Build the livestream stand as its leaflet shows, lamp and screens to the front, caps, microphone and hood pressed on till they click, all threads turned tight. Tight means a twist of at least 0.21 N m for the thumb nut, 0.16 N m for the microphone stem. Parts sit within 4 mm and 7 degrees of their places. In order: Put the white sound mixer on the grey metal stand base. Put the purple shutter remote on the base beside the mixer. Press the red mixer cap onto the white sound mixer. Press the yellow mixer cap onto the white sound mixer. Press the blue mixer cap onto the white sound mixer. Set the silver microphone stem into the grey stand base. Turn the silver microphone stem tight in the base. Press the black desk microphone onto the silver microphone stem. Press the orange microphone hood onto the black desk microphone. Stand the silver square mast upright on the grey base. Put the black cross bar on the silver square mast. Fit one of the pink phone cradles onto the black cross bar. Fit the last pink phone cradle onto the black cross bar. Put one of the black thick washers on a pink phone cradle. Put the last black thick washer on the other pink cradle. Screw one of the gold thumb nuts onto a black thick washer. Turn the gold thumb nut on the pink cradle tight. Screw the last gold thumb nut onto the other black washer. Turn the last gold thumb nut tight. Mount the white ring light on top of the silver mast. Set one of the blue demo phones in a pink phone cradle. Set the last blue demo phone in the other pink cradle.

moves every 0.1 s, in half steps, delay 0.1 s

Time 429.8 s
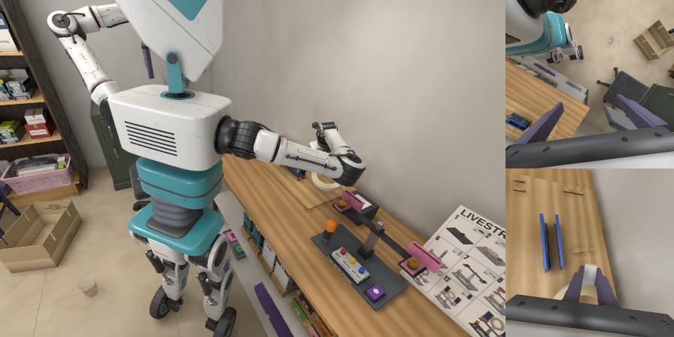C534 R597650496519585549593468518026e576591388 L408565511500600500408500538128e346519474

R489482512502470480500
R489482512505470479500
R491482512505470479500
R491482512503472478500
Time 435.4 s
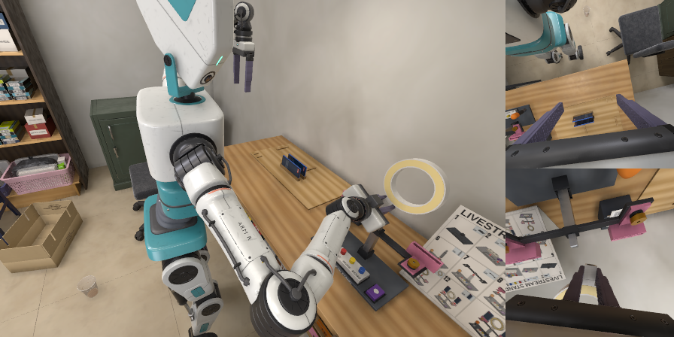C534 R617619380583530547464465586026e515593292 L495565502500600500465500594128e424519521

R500500503 L498500501 B500500476
R500500503 B500500486
R501498504 L497500502
hold
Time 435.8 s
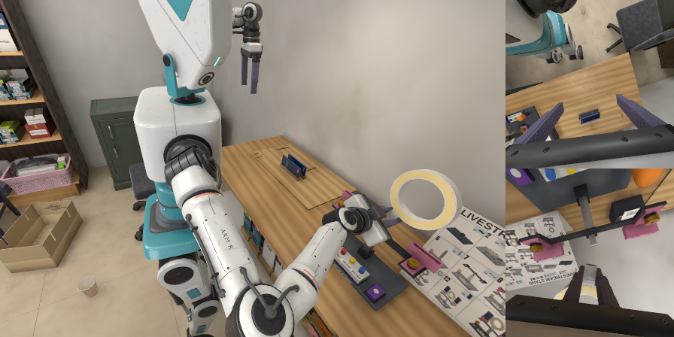C534 R615619369586530541470465589026e506593286 L501565498500600500471500596128e433519522

hold
hold
hold
R501498504496498495500e498516504
R500498510491496492500e496532508
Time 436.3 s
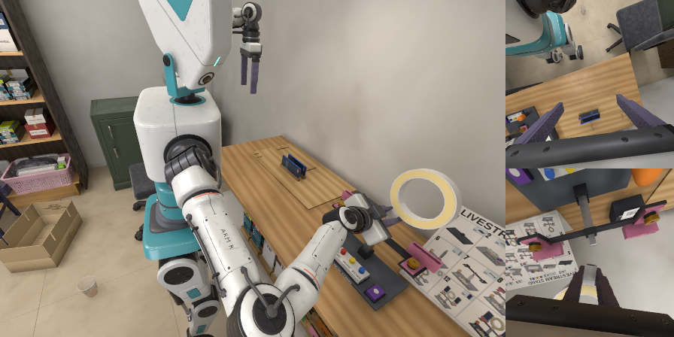C534 R615619370586530541470465589026e506594286 L501565498500600500471500596128e433519522

R503498513486494485500e493550513
R504498518482490481500e490562520
R504502518480490478500e485572527
R502504519480492478500e485574532
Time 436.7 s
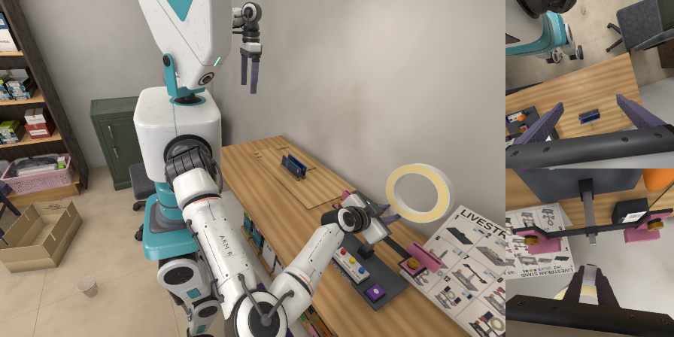C534 R616619373586526543462477590026e505604289 L501565498500600500471500596128e433519522

R504512518480494478500e481576538
R502520516482494481500e479570539
R502528509490496487500e480552533
R501528504e484534522
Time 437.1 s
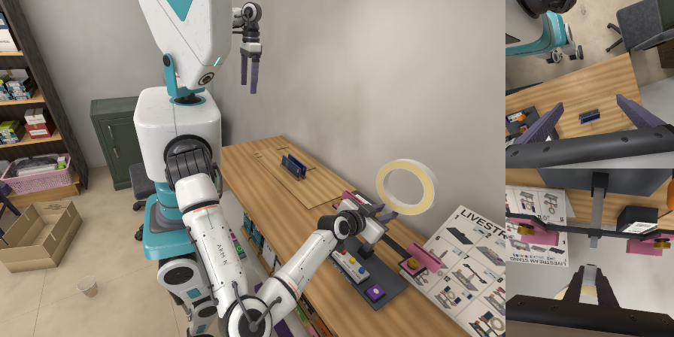C534 R616622376587518545454498589026e501619297 L501565498500600500471500596128e433519522

R501516502499500498500e493518511
Re498506504
hold
hold
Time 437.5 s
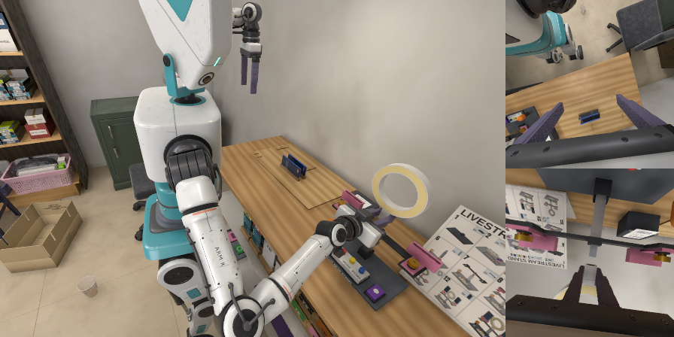C534 R616626377588517545454500589026e499624300 L501565498500600500471500596128e433519522

hold
R498500501
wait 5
R500504500
R502508499498500501500
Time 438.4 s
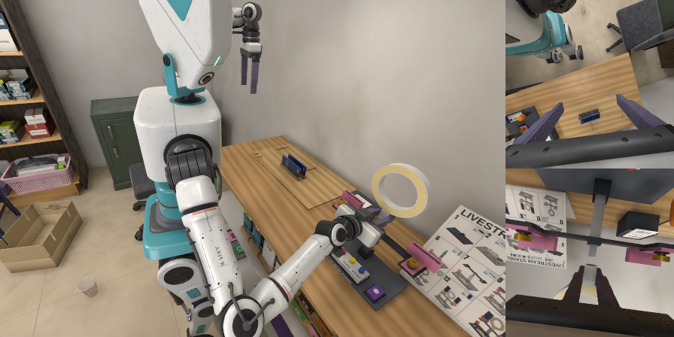C534 R616626377587517545454500589026e499624300 L501565498500600500471500596128e433519522

R502512499500500503500
R500510500
R500510500
R500510500
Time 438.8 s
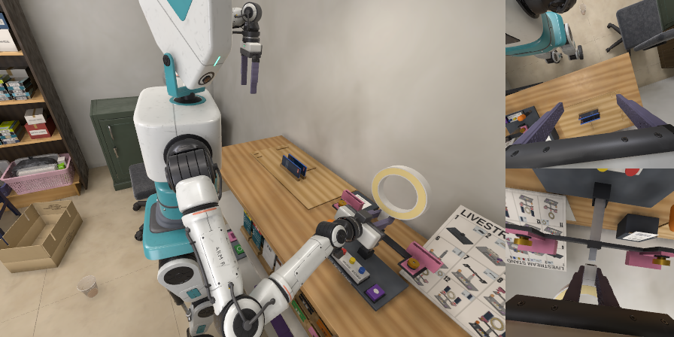C534 R616628377587519545454500589026e499624300 L501565498500600500471500596128e433519522

R500510500
R500510500
R500510500
R500510500
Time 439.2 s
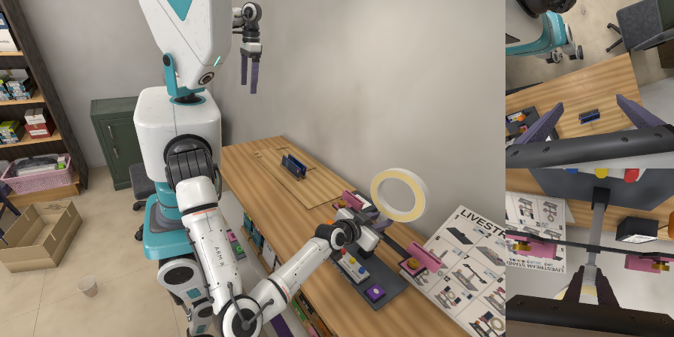C534 R617631377587518545454500589026e498626301 L501565498500600500471500596128e433519522

R499512498
R500512500
R500510500
R498510501
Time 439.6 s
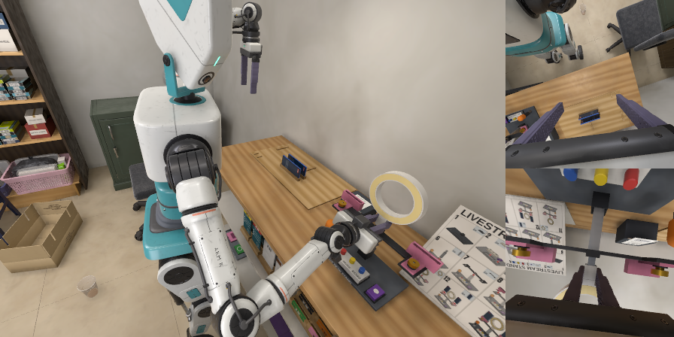C534 R616633377587518545454500589026e497627302 L501565498500600500471500596128e433519522

R500510500
R500510500
R500510500
R500510500
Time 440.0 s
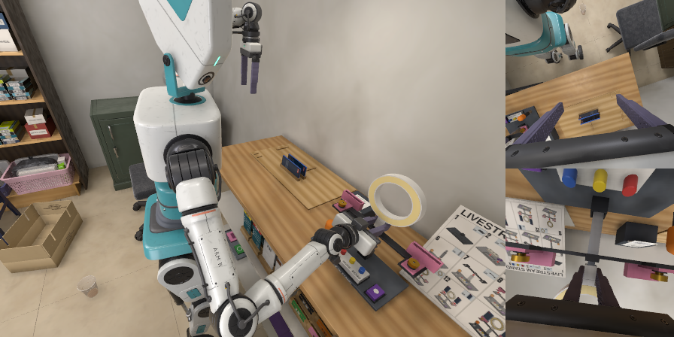C534 R616636377587519545454500589026e496629303 L501565498500600500471500596128e433519522

R500510500
R500508500
hold
hold
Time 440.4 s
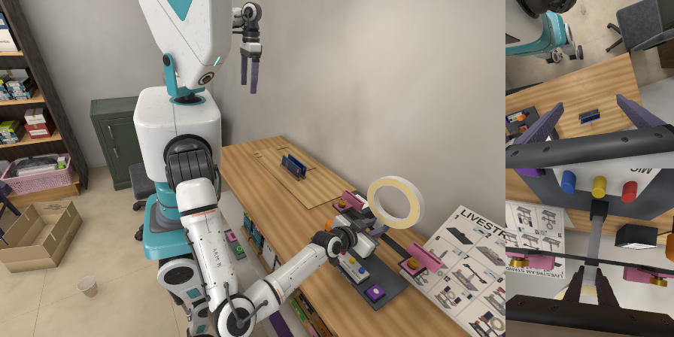C534 R616637377587518545454500589026e495630304 L501565498500600500471500596128e433519522

R500504500498500501510
R500504500498500501509
hold
R500504500501500502500
hold
R500498500
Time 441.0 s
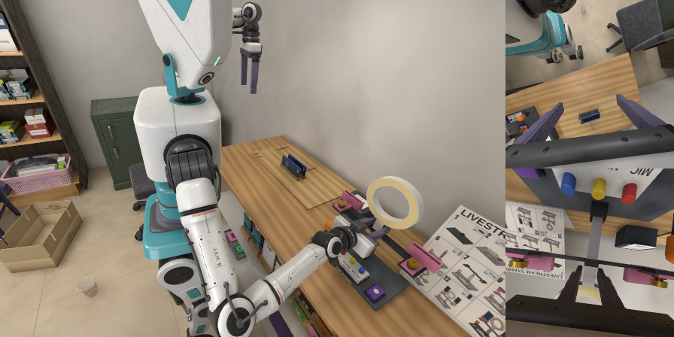C534 R616638377587518545454500589036e495630304 L501565498500600500471500596128e433519522

R494496495
R477494487
R460484481
R450464475
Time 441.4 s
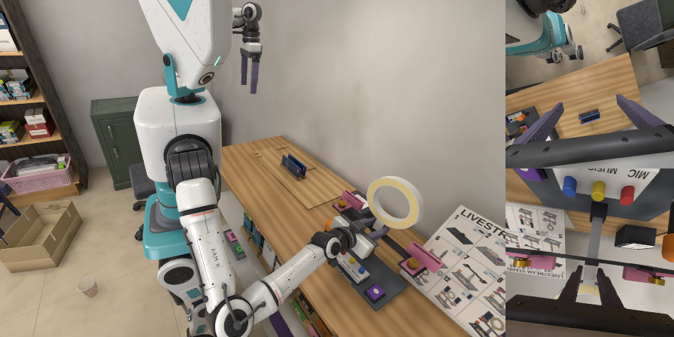C534 R614637376587518545454500589035e493629303 L501565498500600500471500596128e433519522

R456438476
R476414488e500462464
R494398499e526456472
R501394502e538450473
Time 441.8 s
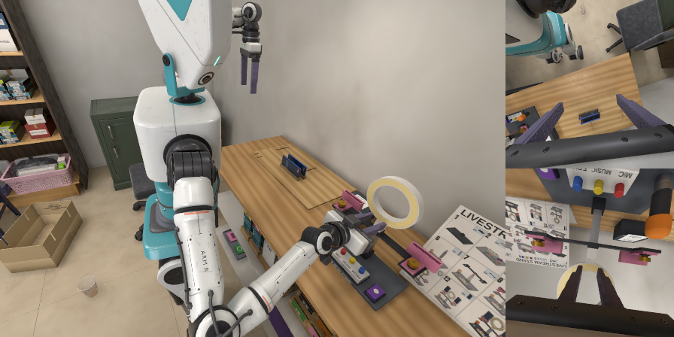C534 R605624371587518545454500589035e488623294 L501565498500600500471500596128e433519522

R501394502502500503500e542444475
R501398507510498510500e545440480
R500408513515498516500
R498430517522498521500
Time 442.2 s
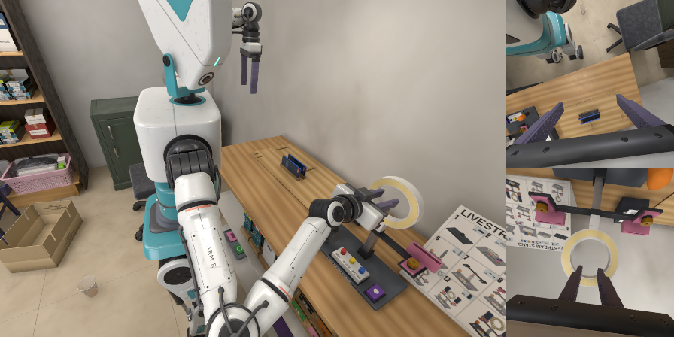C534 R605601372586520546454495588035e498611289 L501565498500600500471500596128e433519522

R498450520525500526500
R498466520526500528500
R498474520525500526497
R498480520524500527500
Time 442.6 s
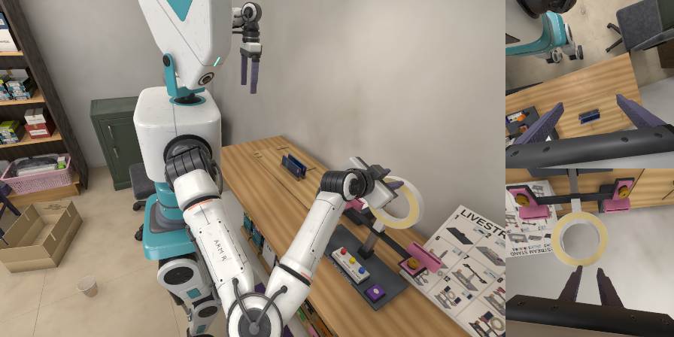C534 R605588376582527551457471585035e507604290 L501565498500600500471500596128e433519522

R498484520524500527500
R498488520524500527500
R498490520523502530500
R498492520523502530500
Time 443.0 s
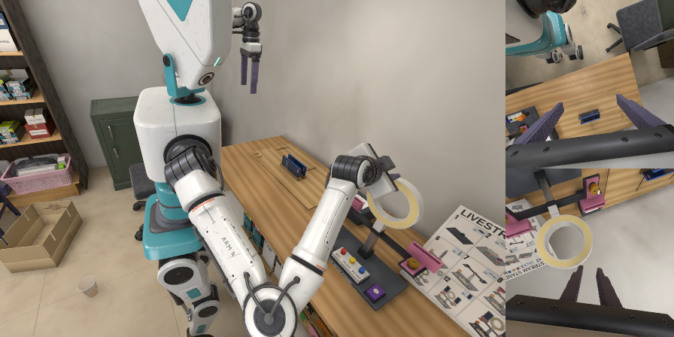C534 R604585380575534556466447578032e513604295 L501565498500600500471500596128e433519522

R496494521522502528500
R498496520522504528500
R498496520521504530500e526508530
R496498521521504530500e525504529
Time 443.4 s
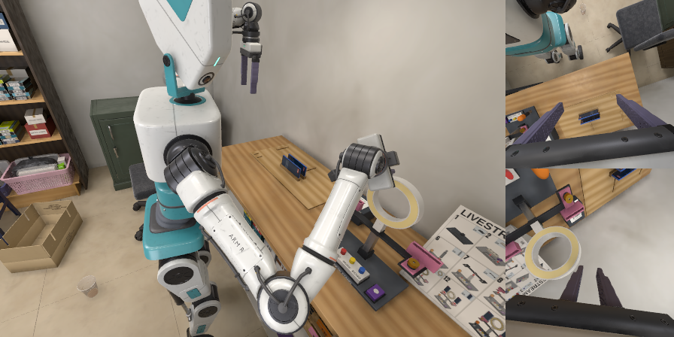C534 R603583385568540561482428567032e519604300 L501565498500600500471500596128e433519522

R498498520521504530497e521502524
R496500518519504531500
R496500518519504531500
R496500518518506529500
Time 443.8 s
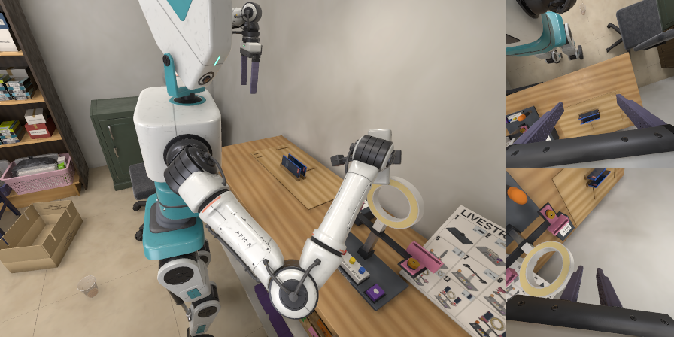C534 R603583389560546566503417555032e525604306 L501565498500600500471500596128e433519522

R497502515514506525500
R499502511511504517500
R499500506506502511500
R500500503504500505500
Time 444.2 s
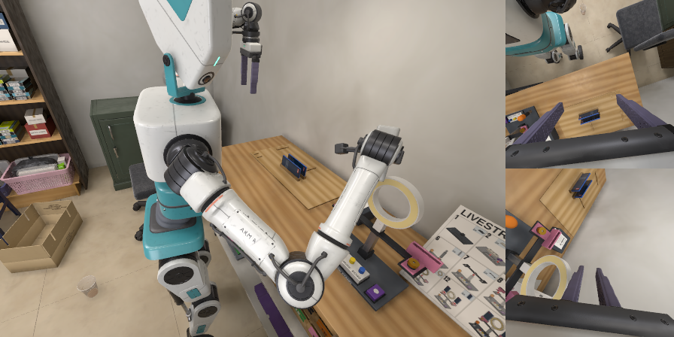C534 R602583393553549569521413545029e528604310 L501565498500600500471500596128e433519522

hold
hold
hold
B500500502
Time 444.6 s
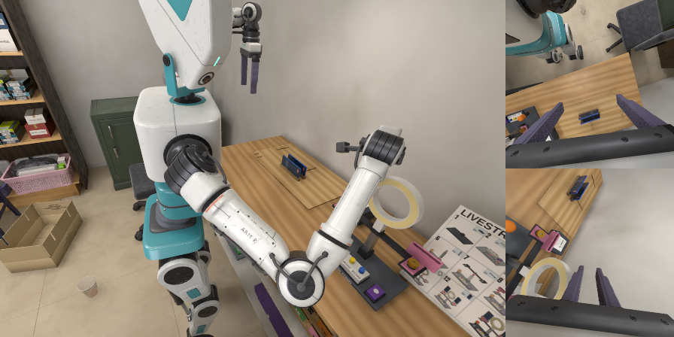C534 R602583393552549570523413543029e528604310 L501565498500600500471500596128e433519522

B500500511
B500500525
R500500503 L498500501 B500500538
R499500506 B500500550
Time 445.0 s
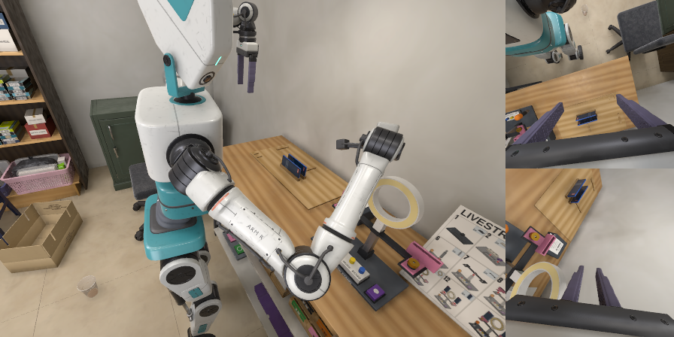C534 R603583401548548573520413544029e531604313 L496565501500600500466500594128e428519522

L498500501 B500500560
L498500501 B500500567
B500500570
R500498500 L498500501 B500500571
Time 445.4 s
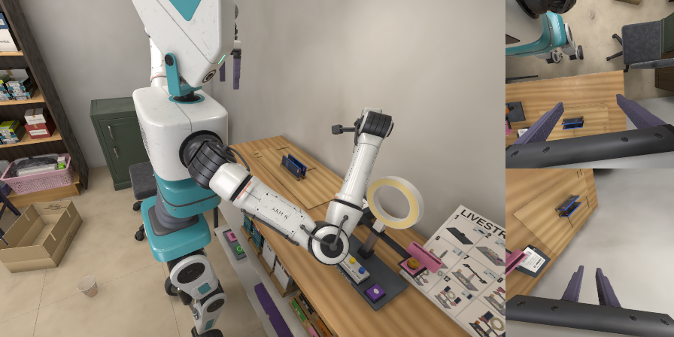C534 R600583433534549581512413548029e547604332 L476565510500600500448500586128e408519518

B500500569
R500500500 B500500564
B500500556
B500500546
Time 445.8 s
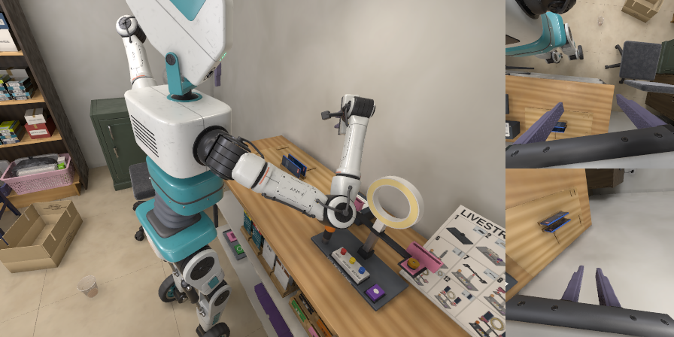C534 R591583466516549586501413549029e560604356 L454565516500600500432500573128e384520508

L502500500 B500500534
R502500498 B500500520
R501500496
R502500496 L504500500
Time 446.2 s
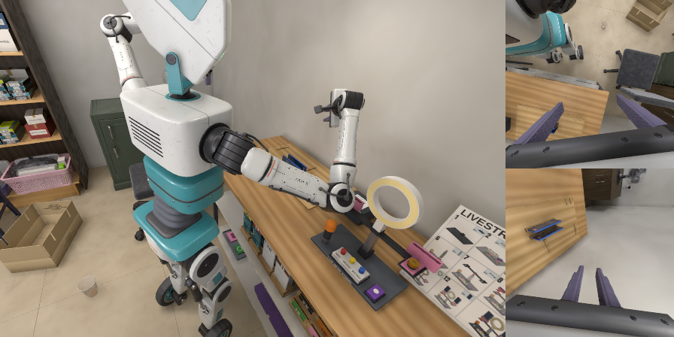C534 R585583479509549587497413549029e565604370 L444565517500600500425500567128e374520502

hold
hold
hold
R500500500
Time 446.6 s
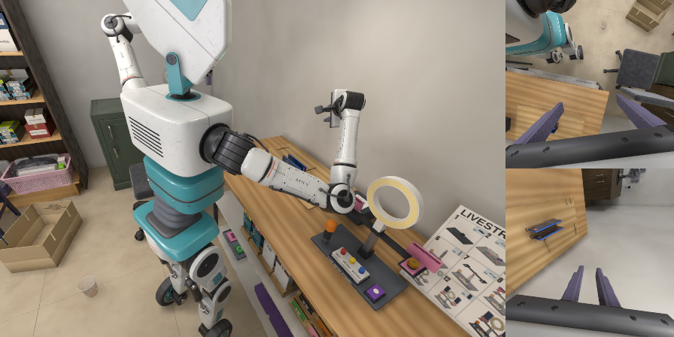C534 R585583478509549587497413549029e565604369 L445565516500600500426500567128e374519502

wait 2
R498510502499502506500
R495522507500502514500
R491536509499504524500
R489546511498506531500
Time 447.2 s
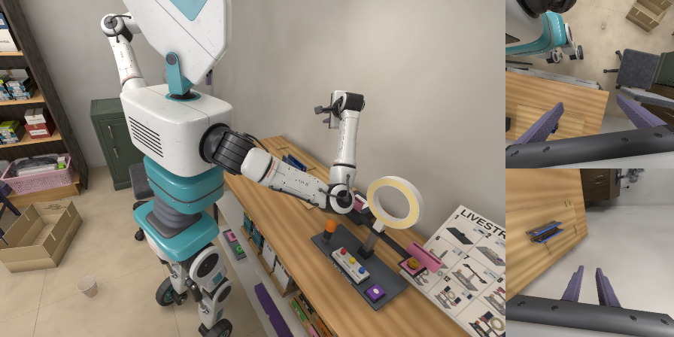C534 R585586479507549587502413549029e565605369 L445565516500600500426500567128e374519502

R488554514498506532500
R486554514496506535500
R488554514496506537500
R488554514496506535497
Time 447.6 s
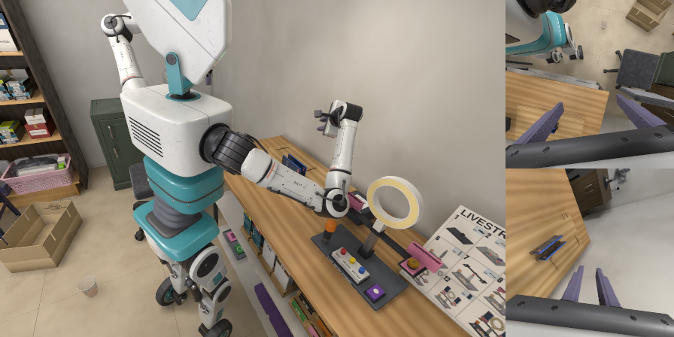C534 R582597482498552586526418550029e562610370 L445565516500600500426500567128e374519502

R488554514494506535500
R486554514494506535500e486524514
R486554514494506535500e484526516
R487554512492508533500
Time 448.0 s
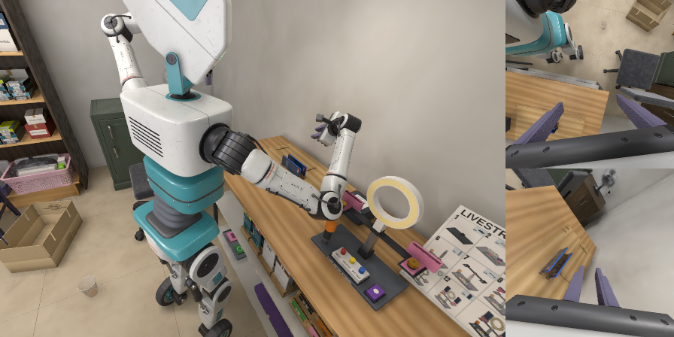C534 R579609485487553584550430551026e559615373 L445565516500600500426500567128e374519502

R488554514492508533500
R488554514492506535500
R488554514490506533500
R488554514490508533497
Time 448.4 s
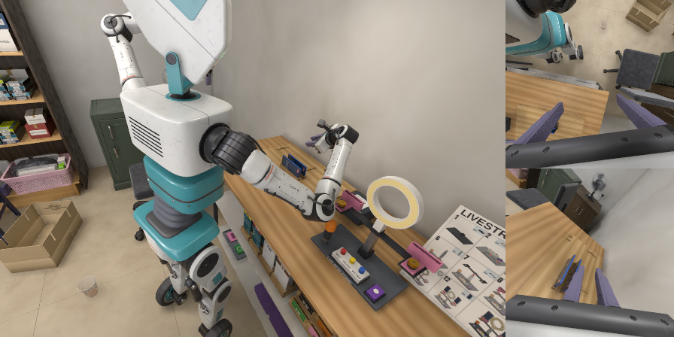C534 R576621488477553582569449552026e557620376 L445565516500600500426500567128e374519502

R488554514490508533500
R487552512490506533500
R487552512490506533500
R486554514488506532500
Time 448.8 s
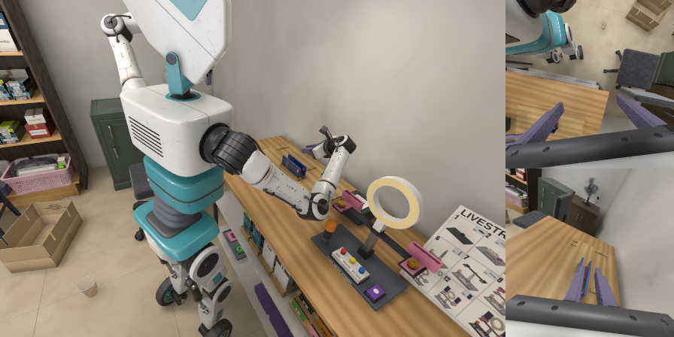C534 R574633491468552579582474551023e554622380 L445565516500600500426500567128e374519502

R487562512487506530500
R491566509491506525500e483518522
R495558505494504515500
R498542502
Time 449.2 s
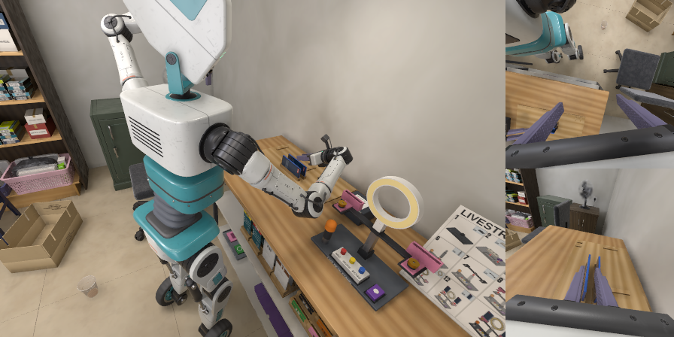C534 R571647494459550576587498548023e551625385 L445565516500600500426500567128e374519502

R500520500
hold
hold
hold
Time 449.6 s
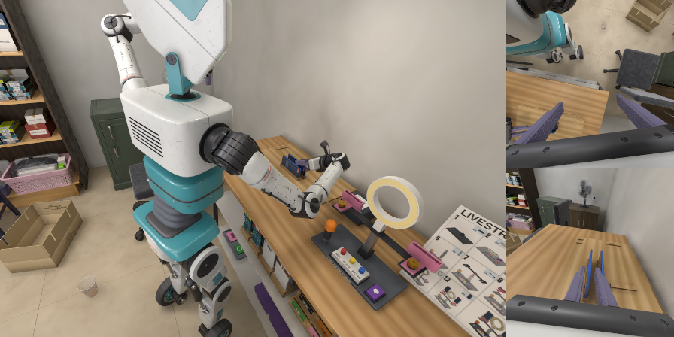C534 R570652494458550576588500548023e550627386 L445565516500600500426500567128e374519502

hold
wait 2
R502512498
R503524496500502500500
R502534496
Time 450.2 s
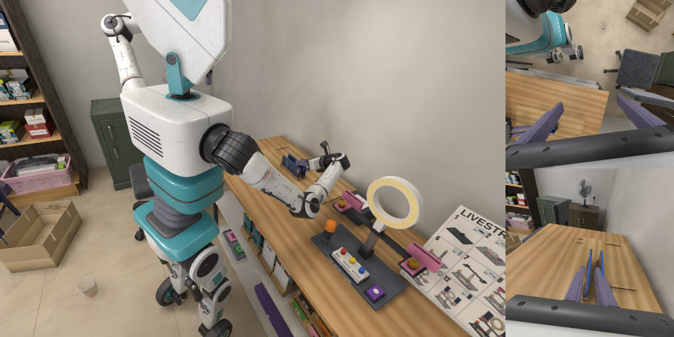C534 R571653494459550576588500548023e550627386 L445565516500600500426500567128e374519502

R502538498500502500500
R500540498
R500536500
R500528500
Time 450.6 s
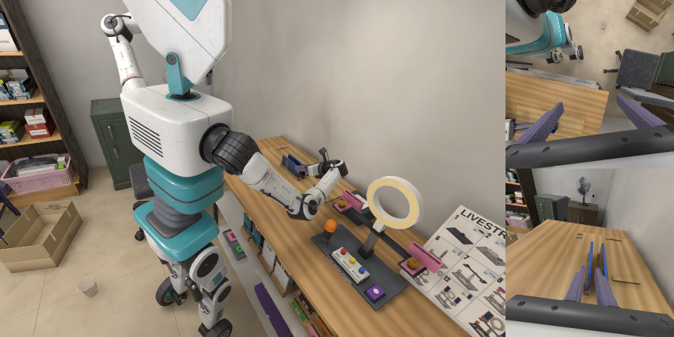C534 R571661493460550577588500547023e548629385 L445565516500600500426500567128e374519502

R500520500
R500512500
hold
hold
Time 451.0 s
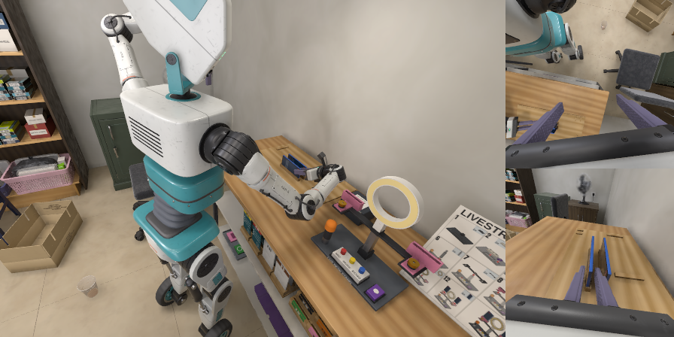C534 R571666493460550577588500547023e547629386 L445565516500600500426500567128e374519502

R500500500500500500477
hold
hold
hold
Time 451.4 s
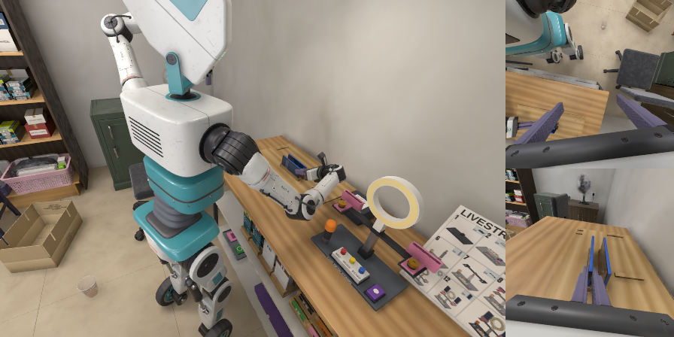C534 R571666493460550577588500547008e547629386 L445565516500600500426500567128e374519502

hold
hold
R500478500
R500454500
R502426500496500497500
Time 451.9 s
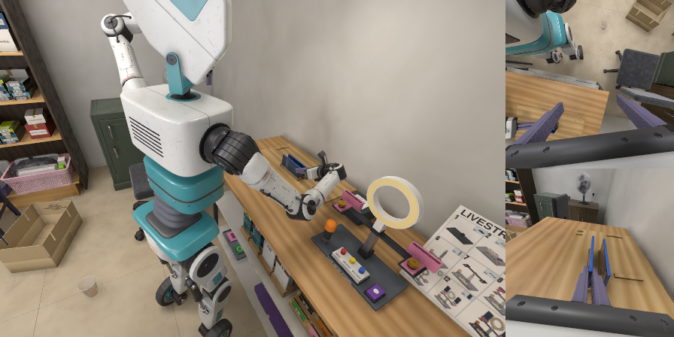C534 R571663493460550576589500547008e548629386 L445565517500600500426500567128e374519502

R502406500491500495500e524474497
R500396498487500493500e529466505
R502394496485500494500
R510398483483500490500
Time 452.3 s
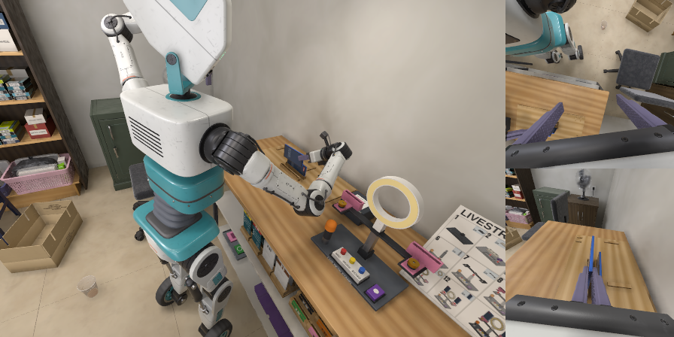C534 R571643492463559571589500546008e553623385 L445566516500600500426500567128e374519502

R518404470480502486500
R528412452480502484500
R537422437478502481500
R544432426475504479500
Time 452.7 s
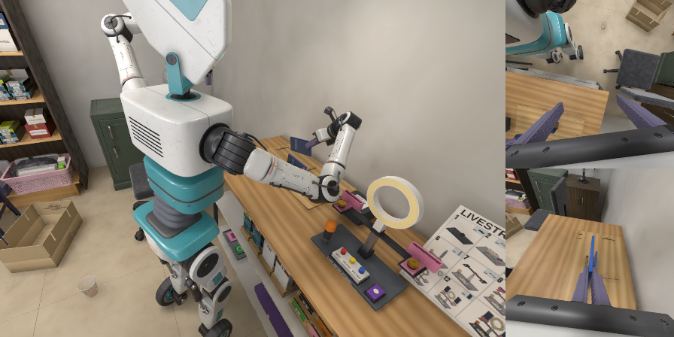C534 R577622484472574561589497545008e562610386 L445565516500600500426500567128e374519502

R548440418475504477500
R552448413475504477500e524434467
R554454411475504477500e523424453
R555458409475504475500e518420446
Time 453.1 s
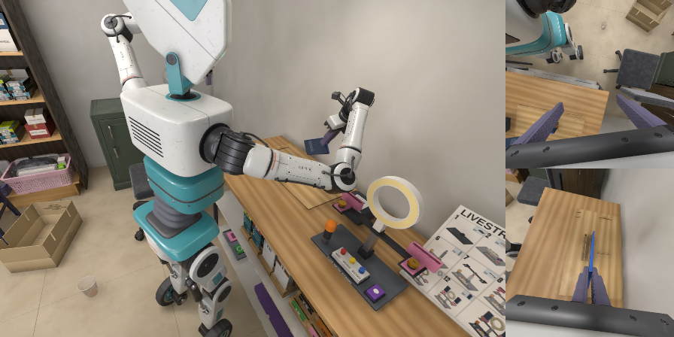C534 R587609465489589545589489544008e568595381 L445565516500600500426500567128e374519502

R555458407477506475500e511422444
R555458407477506475500e503432445
R555460407477504475500e498436452 Le500500500
R555460405475504477500e495440456 Le502502500
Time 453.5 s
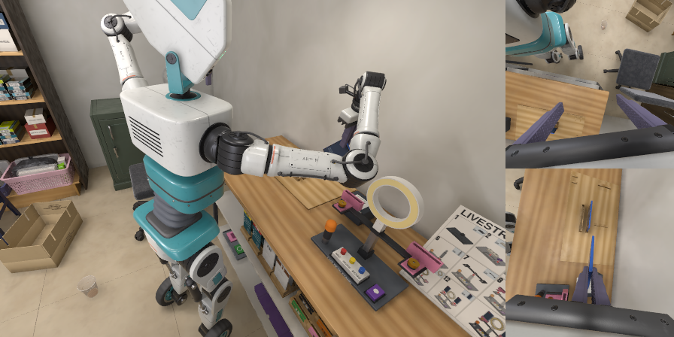C534 R600600444509596527588480543008e571578369 L445565516500600500426500567128e374519502

R557458404475506475500e491446459
R557454406477506475500e489458461
R555454407477504475500e490470467
R555456405475504475500e490478471
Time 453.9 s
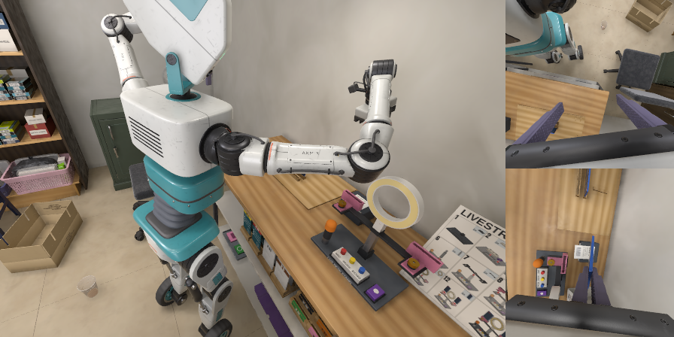C534 R613591423528596508585472544008e569566359 L445565516500600500426500567128e374519502

R555456405475504475500e491486473
R553456407477504475500e490492471
R551460405477506477500e490494471
R547466406478506481500e488494467
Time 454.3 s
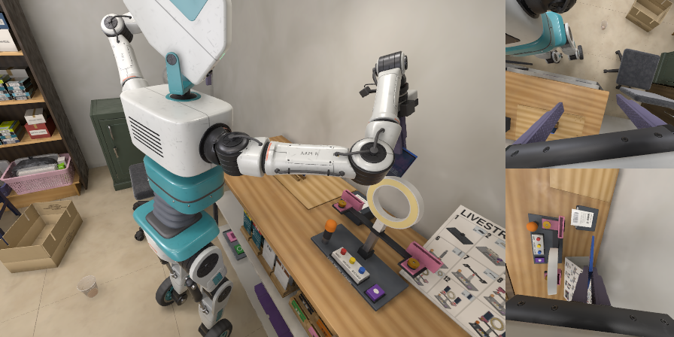C534 R625582402546588489580464547008e567563353 L445565516500600500426500567128e374519502

R543472404476506485500
R537480403477506491500
R531490404480506498500
R519506407483506508500e486498471
